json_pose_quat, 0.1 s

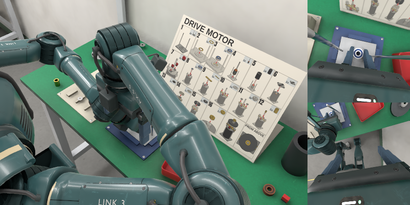R 293 -196 1073, 0 0 -100, 0 -100 0, 110. L 446 -73 838, 58 1 -81, 3 -100 0, 29. Base. Camera 39 -546 1587, 48 49 -73, 72 -70 0
{"right": {"position": [0.293, -0.196, 1.073], "rotation": [0.000, -1.000, 0.000, 0.000], "gripper": 0.110}, "left": {"position": [0.446, -0.073, 0.838], "rotation": [0.002, -0.952, -0.015, -0.306], "gripper": 0.029}, "base": [0.000, 0.000, 0.000]}

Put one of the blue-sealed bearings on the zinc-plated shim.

{"left": {"position": [0.446, -0.073, 0.836], "rotation": [0.004, -0.952, -0.015, -0.306], "gripper": 0.019}}
